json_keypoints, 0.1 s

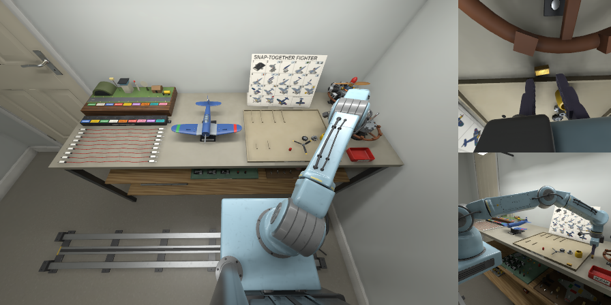R 612 -432 45, -1 0 -100, -98 -19 1, 32. Base. Camera 9 184 722, 53 0 -85, -1 -100 0
{"arm": {"points": [612.4, -432.2, 164.9, 637.4, -427.4, 44.7, 586.3, -437.1, 45.0]}, "base": [0.0, 0.0, 0.000]}

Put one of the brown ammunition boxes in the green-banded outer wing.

{"arm": {"points": [612.1, -432.7, 163.0, 637.2, -428.0, 42.9, 586.1, -437.8, 43.1]}}
